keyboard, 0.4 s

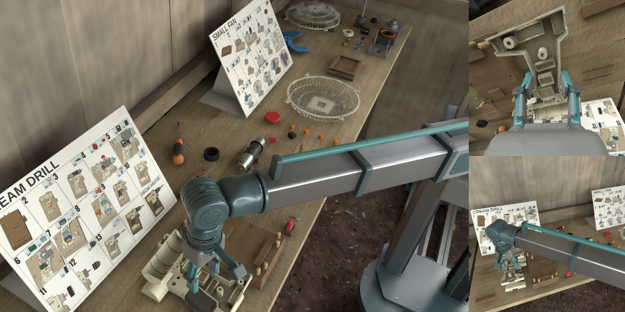R -24 814 519, -1 100 -1, -69 -1 -72, 47. Base. Camera 920, 3 67 74, 100 -5 0

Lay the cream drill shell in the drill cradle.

> d5 r2 w8 x10
